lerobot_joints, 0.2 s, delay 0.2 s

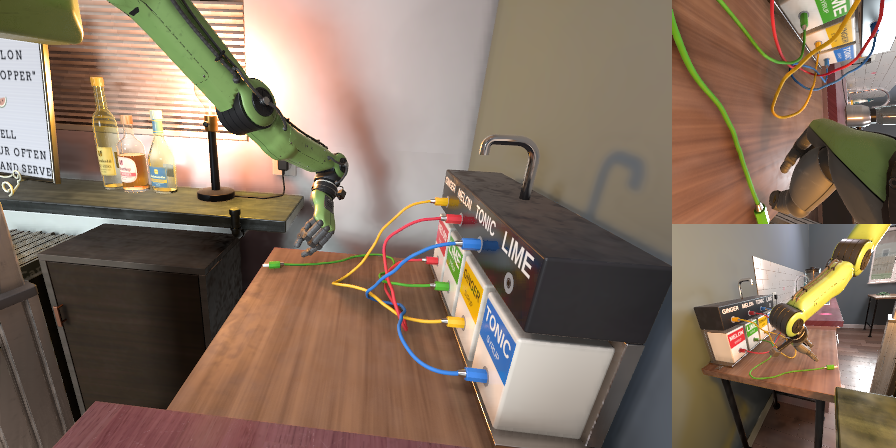R joints 33 19 31 -108 96, 367 -351 56, -42 49 -77, -62 -77 -16, 14, tips 15 26 124, 15 67 125, 6 43 75, -10 40 66. Torso joints 934. Base. Camera -302 -707 393, 87 35 -34, 39 -92 5
{"j1.pos": 32.6, "j2.pos": 18.5, "j3.pos": 31.2, "j4.pos": -108.0, "j5.pos": 95.9, "grip.pos": 15, "thumb_x.pos": 14.7, "thumb_y.pos": 26.1, "thumb_z.pos": 124.3, "index_x.pos": 15.0, "index_y.pos": 67.5, "index_z.pos": 125.1, "middle_x.pos": 6.3, "middle_y.pos": 43.3, "middle_z.pos": 74.6, "ring_x.pos": -10.1, "ring_y.pos": 40.0, "ring_z.pos": 65.9, "t1.pos": 934.0, "forward.pos": 0.0, "left.pos": 0.0, "turn_left.pos": 0.0}

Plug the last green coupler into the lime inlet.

{"j1.pos": 37.9, "j2.pos": 14.2, "j3.pos": 16.7, "j4.pos": -110.5, "j5.pos": 113.4, "grip.pos": 15, "thumb_x.pos": 14.4, "thumb_y.pos": 26.3, "thumb_z.pos": 124.1, "index_x.pos": 14.7, "index_y.pos": 67.7, "index_z.pos": 124.9, "middle_x.pos": 6.2, "middle_y.pos": 43.3, "middle_z.pos": 74.6, "ring_x.pos": -10.1, "ring_y.pos": 40.1, "ring_z.pos": 65.9, "t1.pos": 933.9, "forward.pos": 0.0, "left.pos": 0.0, "turn_left.pos": 0.0}
